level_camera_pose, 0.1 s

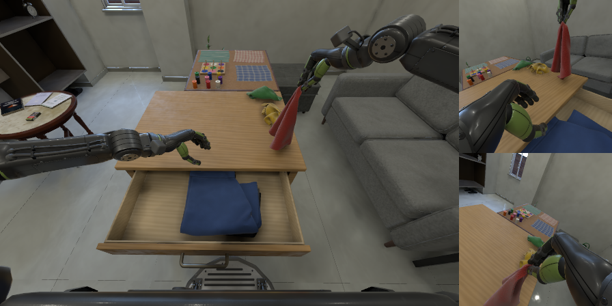R 232 267 506, -29 94 16, -16 -22 96, 0, tips 15 36 125, 22 51 126, 5 51 127, -13 47 122, -27 49 109. L -92 435 359, 54 84 -2, -42 25 -87, 46, tips 15 -16 124, 21 -77 125, 4 -78 126, -12 -77 122, -28 -80 109. Base. Head 0 50. Camera 1334, 0 77 64, 100 0 0
R558567376471594516484478596000t500500500i500500500m500500500r500500500l500500500 L477609340554584498458525413046t500500500i500500500m500500500r500500500l500500500 B500500500 E500500

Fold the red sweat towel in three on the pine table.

Rt505540480i496478489m500487493r500501500 L477609340554584498458525413047m499501500l500501500
